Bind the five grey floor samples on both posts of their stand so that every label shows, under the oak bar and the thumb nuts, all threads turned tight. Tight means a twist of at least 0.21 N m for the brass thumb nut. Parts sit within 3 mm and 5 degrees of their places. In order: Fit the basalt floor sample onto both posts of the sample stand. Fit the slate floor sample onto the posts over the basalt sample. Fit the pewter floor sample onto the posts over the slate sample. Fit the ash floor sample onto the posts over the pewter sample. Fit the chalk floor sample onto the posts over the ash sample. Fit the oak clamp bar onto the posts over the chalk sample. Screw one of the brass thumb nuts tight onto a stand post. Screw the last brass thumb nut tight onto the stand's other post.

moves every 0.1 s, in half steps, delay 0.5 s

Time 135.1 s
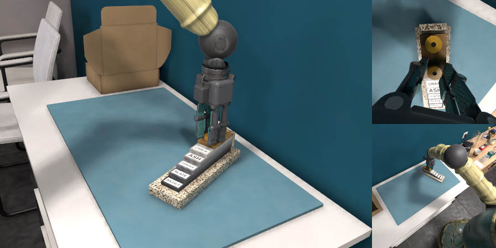C527 R516603443500600500565500424035e429463429

R498498499499386502500
R500498500499386502500e562486428
R500500500500388500500
R500500500500388500500
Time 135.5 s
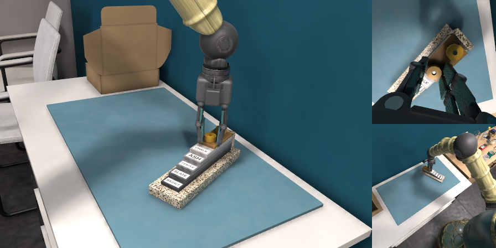C527 R517603442500600500600500496035e440456416

R500498500499388502500
R500498500499388502500
R500500500500388500500e558510431
R499500502500388500500
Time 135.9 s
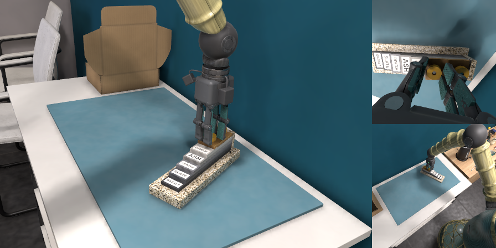C527 R517602442500600500568500574035e452451401

R497500501500388500500
R498500499500388500500
R498500499500388500500e558530431
R500500500500388500500
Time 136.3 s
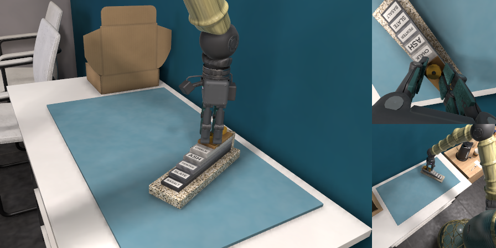C527 R517602442500600500488500599035e464451387

R500498500500386500500
R497498501500388500500e555544436
R497500501500388500500
R498500499500386500500
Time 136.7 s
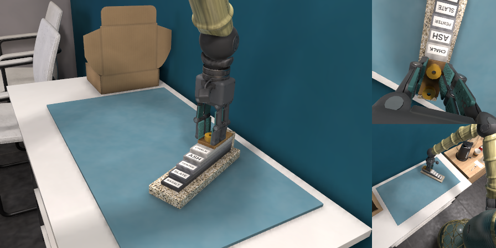C527 R517602442500600500417500556035e476455372

R498500499500386500500e542550449
R497500501500392500500e538550454
R498500499501410498500
R498498499501436498500e521528475
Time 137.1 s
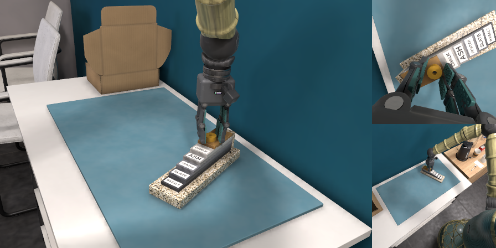C527 R517602442500600500404500474035e489464357

R497498501500488500500
R500500500500540500480
R499500502500580500500
R497498501500602500500e466456539
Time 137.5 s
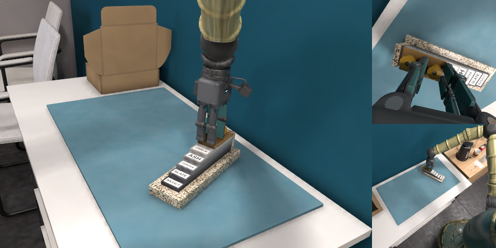C527 R517602442500600500456500410035e498474345

R497496501500612500500
R497496501500612500500
R499496502500612500500e452452556
R499496502500612500500
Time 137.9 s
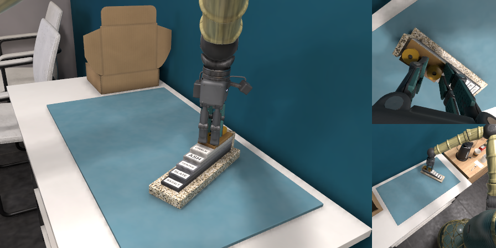C527 R518602442500600500468500405033e499476344

R499496502500612500500e448458563
R499496502498612499500
R499496502498610499500e442466567
R499496502501610498500
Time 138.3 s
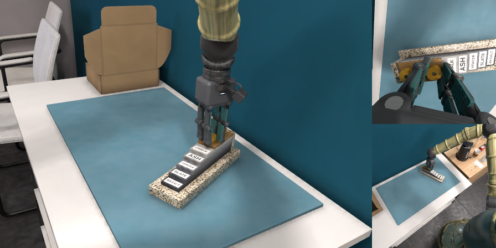C527 R517602442500600500410500457027e491466354

R499496502501612498500
R501496503499612497500e442480569
R501496503499612497500
R501496503499608497500
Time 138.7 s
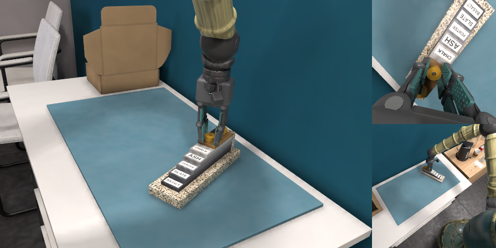C527 R517603442499600500408499540027e480457368

R501496503499588497500
R501496503499568497500
R500496500500560500500
R500496500500556500500
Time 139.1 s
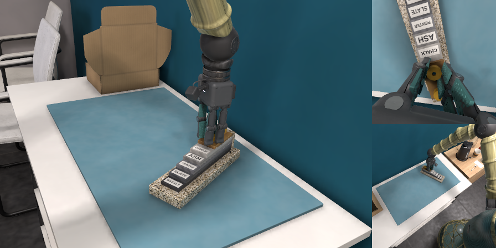C527 R517603442499600501469499595027e469452382

R500496500499556497500
R500496500499558497500
R500496500501558498500
R500496500501558498500e471504531
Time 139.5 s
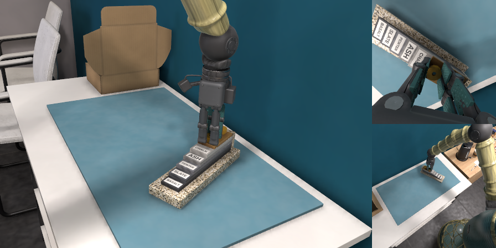C527 R517603442500600500536500593027e459451394

R500496500500558500500
R500496500500556500500
R500496500498542499500
R500496500499528497500
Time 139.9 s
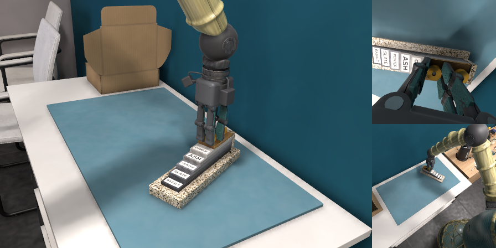C527 R517603442500600500572500569027e452452402

R498496499501524498500
R499494497500522500500
R499494497500520500500
R498494499500520500500
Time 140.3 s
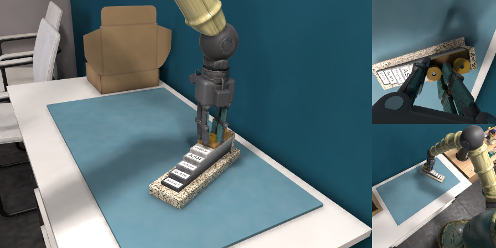C527 R517603443500600501594500533027e447453408

R498494499499520497500
R497494501498518499500
R497494501500520500500
R498494499502520501500
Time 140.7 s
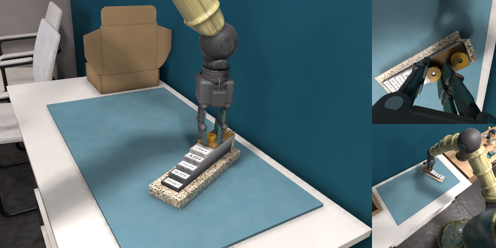C527 R517603443500600500599500515027e444454412

R498494499500520500500
R498494499500524500500
R497494501501538498500
R497494501501550498500
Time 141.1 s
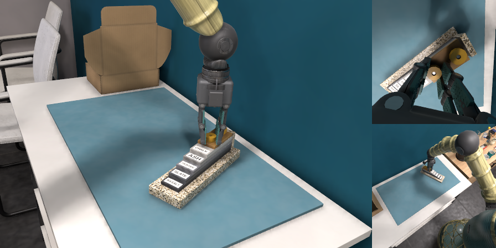C527 R517603442500600500600500501025e441455415

R497492501501542498500
R497494501498528499500
R498498499500494500500
hold
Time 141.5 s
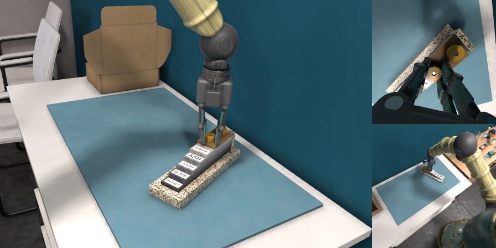C527 R517603443499600500599501485025e439456418

hold
hold
hold
R497498501500498500513
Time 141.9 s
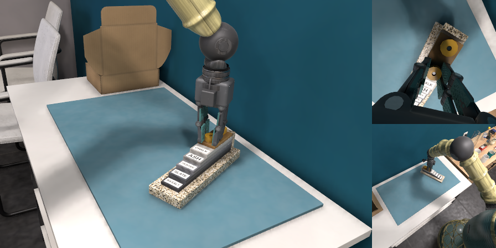C527 R517604443500600500591500459025e435459423

hold
hold
hold
R501496498
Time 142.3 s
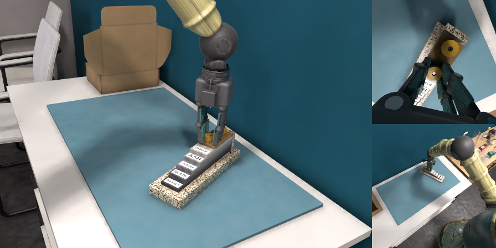C527 R517604443500600501593500464024e436458421

R500484500
R498468499500500500540
R498446499500500500540
R498424499500500500540
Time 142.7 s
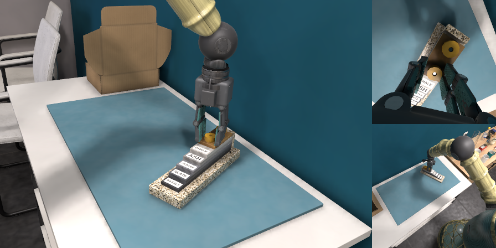C527 R516603443500600501594500465038e436458421

R500404500500500500540
R500398500500500500534
R499408502
R500428500
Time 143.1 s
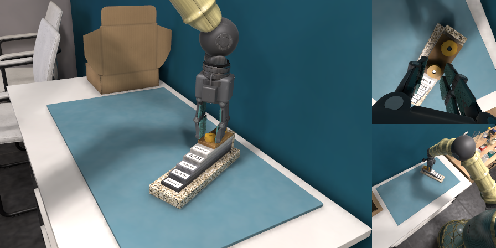C527 R517600443500600501594500465039e435456420

R500452500
R500470500
hold
hold
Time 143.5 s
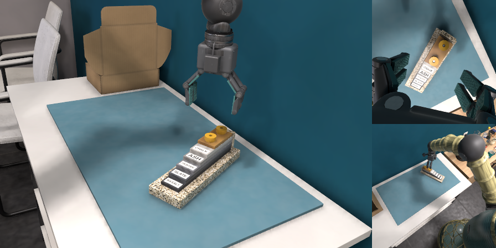C527 R516581443500600501594500465110e425448416

R500500500
hold
hold
hold
